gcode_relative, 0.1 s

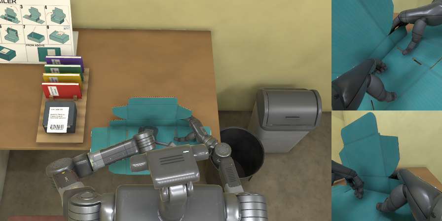R 486 -67 837, 25 82 -52, 87 5 49, 73, tips 17 2 124, 21 89 126, 4 92 125, -12 93 122, -27 94 108. L 415 38 821, -9 2 -100, -98 18 9, 74, tips 15 -3 124, 21 -92 125, 4 -91 125, -12 -91 122, -27 -93 108. Base. Camera -318 75 2420, 49 -5 -87, -2 -100 5

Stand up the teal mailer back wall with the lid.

T1 G91 G1 X-0.6 Y-1.6 Z-4.1 A0.1 B-0.1 C-0.1 S73.7
T1 M100 (index) -0.1 1.1 -0.1
T2 G91 G1 X-0.3 Y-0.1 Z0.2 A0.0 B0.0 C0.0 S74.7
